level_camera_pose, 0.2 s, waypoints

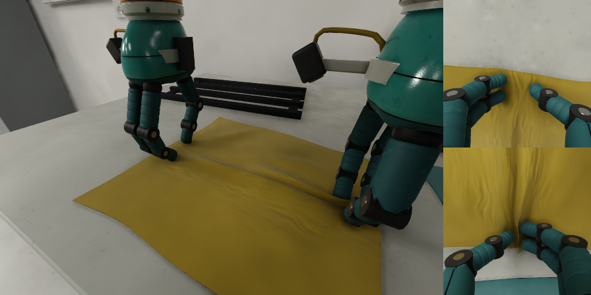R 128 136 119, 0 100 0, 51 1 86, 7, tips 0 -12 143, 12 12 145, -12 12 144. L -67 135 232, 0 100 1, 51 -1 86, 27, tips 0 23 145, 12 -20 145, -12 -21 145. Base. Head 28 32. Camera 151, 0 53 85, 100 0 0
R532534280500600500551501586007t500500500i500500500m500500500 L483534308500600501551499586027t500500500i500500500m500500500 B500500500 E500500

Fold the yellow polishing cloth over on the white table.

R532534280500600500551501586011t500498501i500502501m500502501 L483534308500600501551499586036t500502500i500493502m500494502
